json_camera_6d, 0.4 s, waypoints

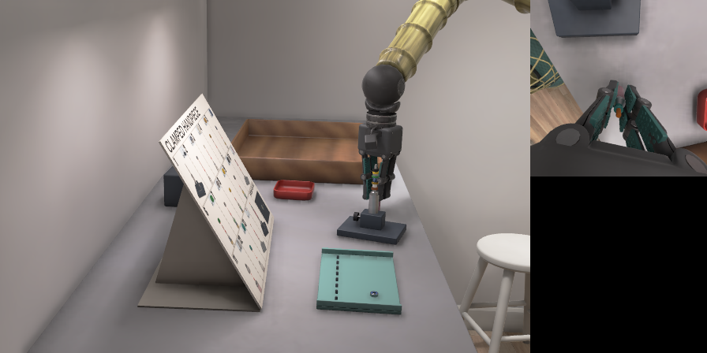R 243 31 1516, -1 96 29, -75 -20 63, 14. Camera 497, 2 -96 -28
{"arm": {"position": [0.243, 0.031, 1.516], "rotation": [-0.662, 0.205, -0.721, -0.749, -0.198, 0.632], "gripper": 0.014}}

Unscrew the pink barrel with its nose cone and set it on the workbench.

{"arm": {"position": [0.243, 0.031, 1.516], "rotation": [-0.662, 0.206, -0.721, -0.750, -0.197, 0.632], "gripper": 0.028}}
